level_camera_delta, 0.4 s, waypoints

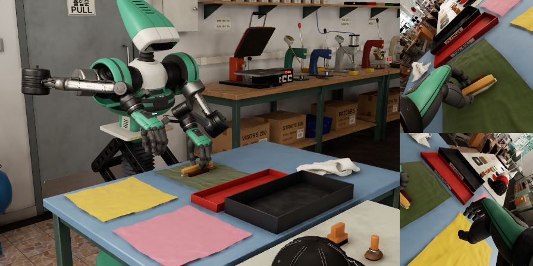R -156 408 1471, 0 100 0, 86 0 -51, 40, tips 15 20 124, 21 74 126, 4 74 126, -12 75 122, -27 77 109. L -13 523 1665, -1 100 -1, -70 0 71, 26, tips 15 -26 125, 23 -67 126, 6 -67 125, -10 -40 62, -22 -40 56. Base. Camera 555, 0 23 97, 100 1 0

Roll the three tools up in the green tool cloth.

R500500500500500500501t500500500i500500500m500500500r500500500l500500500 L500497500500500500508t500504500i500496500m500497500r500500503l500500502
